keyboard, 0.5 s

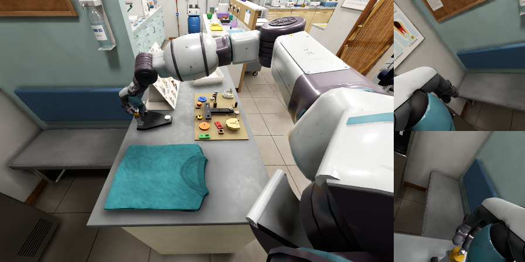R -292 452 574, 2 100 1, -91 1 41, 33, tips 21 31 153, 33 85 155, 9 85 155. L -561 101 206, 0 100 0, 73 0 -68, 119, tips 22 14 152, 30 -130 154, 6 -130 154. Base. Head -47 45. Camera 565, 0 71 70, 100 0 0

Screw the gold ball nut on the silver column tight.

R> w1 q31
